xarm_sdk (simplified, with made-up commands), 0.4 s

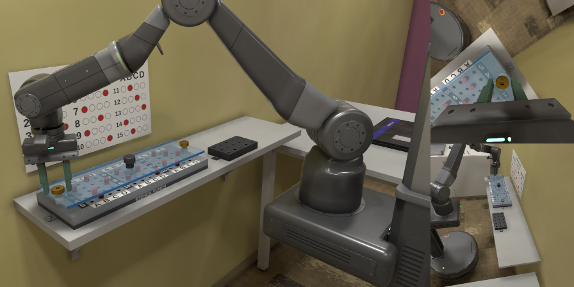R 537 438 74, 0 0 -100, 51 86 0, 38. Base. Camera -270 814 498, 61 -71 -36, -76 -65 1
arm.set_servo_cartesian([536.9, 437.8, 74.0, -179.8, 0.0, 149.1])
arm.set_gripper_position(293)
base.move(0.0, 0.0, 0.0)

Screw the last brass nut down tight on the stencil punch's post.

arm.set_servo_cartesian([536.9, 438.1, 72.9, -179.9, 0.2, 200.7])
